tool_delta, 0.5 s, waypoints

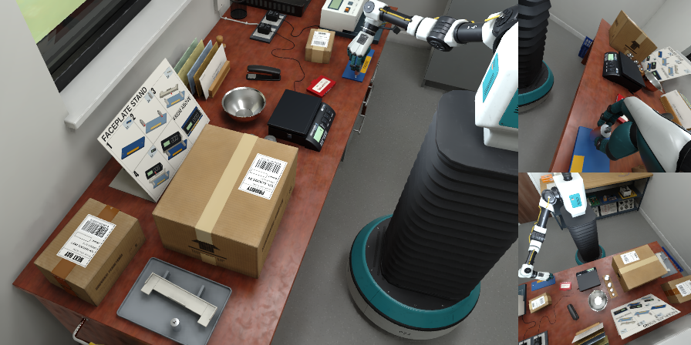R 405 1218 1509, 0 100 0, -64 0 -77, 17, tips 15 30 124, 24 61 125, 7 62 125, -10 43 56, -22 42 51. Base. Camera 1284, -1 79 62, 100 1 0

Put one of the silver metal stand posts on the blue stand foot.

R500500505500500514485t502522493i498488495m499490495r500499500l500500500 B500500500
